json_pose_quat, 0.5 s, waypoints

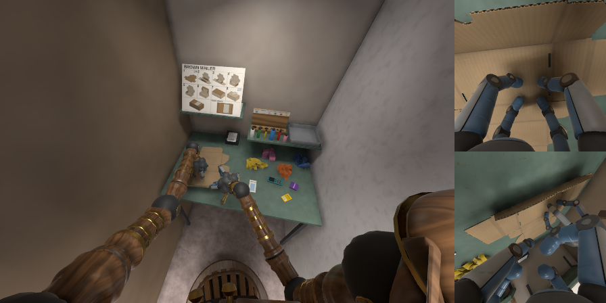R 643 -55 127, 70 26 -67, 63 23 74, 15, tips 0 -1 179, 34 0 133, 0 34 132, -34 0 133. L 783 105 21, 1 0 -100, -44 90 0, 47, tips 0 34 179, 33 -1 179, 1 -33 179, -34 0 179. Base. Head -8 47. Camera 111 -13 973, 67 -10 -74, -14 -99 0
{"right": {"position": [0.643, -0.055, 0.127], "rotation": [0.231, 0.524, 0.748, 0.336], "gripper": 0.015, "thumb": [0.000, -0.001, 0.179], "index": [0.034, 0.000, 0.133], "middle": [0.000, 0.034, 0.132], "ring": [-0.034, 0.000, 0.133]}, "left": {"position": [0.783, 0.105, 0.021], "rotation": [0.004, -0.228, 0.974, 0.002], "gripper": 0.047, "thumb": [0.000, 0.034, 0.179], "index": [0.033, -0.001, 0.179], "middle": [0.001, -0.033, 0.179], "ring": [-0.034, 0.000, 0.179]}, "base": [0.000, 0.000, 0.000], "head": [-0.145, 0.828]}

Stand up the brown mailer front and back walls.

{"right": {"position": [0.646, -0.068, 0.129], "rotation": [0.232, 0.520, 0.750, 0.336], "gripper": 0.014, "thumb": [0.000, -0.005, 0.180], "index": [0.029, 0.000, 0.135], "middle": [0.000, 0.029, 0.134], "ring": [-0.029, 0.000, 0.135]}, "left": {"position": [0.777, 0.106, 0.005], "rotation": [0.000, -0.224, 0.974, 0.001], "gripper": 0.053, "thumb": [0.000, 0.036, 0.180], "index": [0.043, 0.005, 0.183], "middle": [0.001, -0.038, 0.181], "ring": [-0.034, -0.001, 0.180]}}
